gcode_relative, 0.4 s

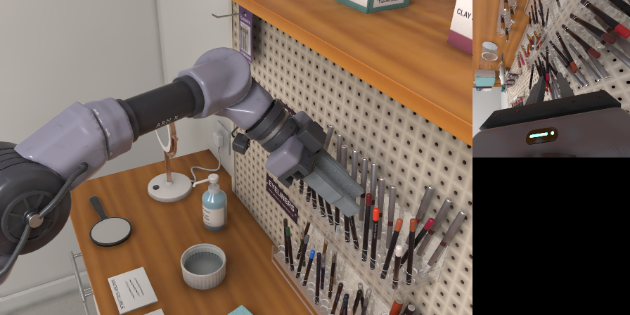R 465 530 84, 75 7 -66, -2 100 8, 30. Camera 509 -97 559, -29 78 -55, 94 34 -1

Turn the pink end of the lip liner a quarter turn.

G91 G1 X-9.8 Y-18.5 Z5.1 A-4.6 B0.3 C29.2 S30.3
